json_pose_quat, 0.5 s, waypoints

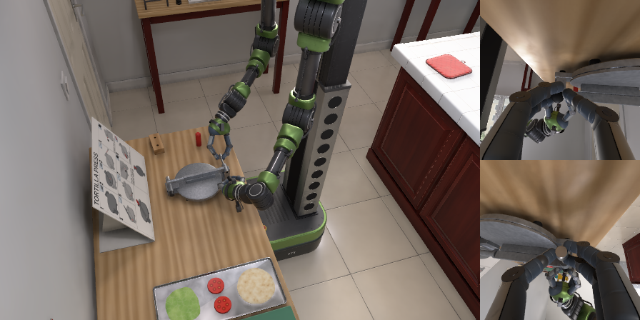R 386 160 942, 16 67 -72, -98 1 -21, 7, tips 0 -12 146, 12 14 146, -12 11 146. L 383 302 943, -7 -82 -57, 100 -9 0, 4, tips 0 12 145, 12 -3 144, -12 -16 146. Base. Camera 640 1238 2133, -20 -64 -74, -96 28 2
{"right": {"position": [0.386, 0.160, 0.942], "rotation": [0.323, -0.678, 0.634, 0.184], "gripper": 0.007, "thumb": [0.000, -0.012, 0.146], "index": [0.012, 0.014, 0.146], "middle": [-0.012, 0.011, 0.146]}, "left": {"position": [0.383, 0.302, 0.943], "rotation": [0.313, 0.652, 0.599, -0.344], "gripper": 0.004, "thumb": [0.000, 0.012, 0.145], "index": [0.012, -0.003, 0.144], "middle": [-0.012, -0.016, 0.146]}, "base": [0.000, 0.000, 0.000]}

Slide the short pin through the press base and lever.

{"right": {"position": [0.385, 0.166, 0.942], "gripper": 0.000, "thumb": [0.000, 0.002, 0.140], "index": [0.012, -0.001, 0.140], "middle": [-0.012, -0.001, 0.141]}, "left": {"gripper": 0.000, "thumb": [0.000, 0.007, 0.143], "index": [0.012, -0.003, 0.145], "middle": [-0.012, -0.007, 0.143]}}
